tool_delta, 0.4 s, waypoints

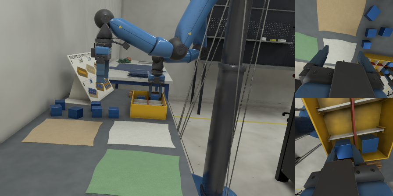R 70 334 1396, 0 100 0, -100 0 -1, 48. L -167 173 960, 0 100 0, 0 0 100, 94. Base. Camera 1193, 2 25 97, 100 -7 0

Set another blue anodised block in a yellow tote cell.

R500500509500500500490 L500500500 B500500500
